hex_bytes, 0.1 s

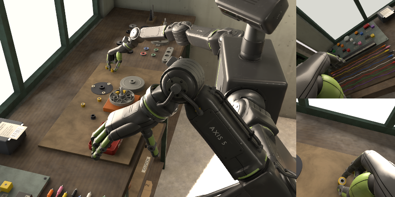R -174 941 1541, -16 91 -38, -91 1 41, 5, tips 15 32 124, 16 61 125, 6 44 66, -10 41 59, -21 40 54. L -38 519 520, 0 100 0, 99 0 -12, 96, tips 15 12 123, 21 -106 124, 4 -106 125, -13 -107 122, -28 -104 102. Base. Camera 976, 1 59 81, 100 -1 0

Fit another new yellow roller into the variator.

8887C37518087FC7FFFFF80080080080080080080080180D7F4802804800800800800800800800800800000800800800800800800800800800800800800800800800800800800
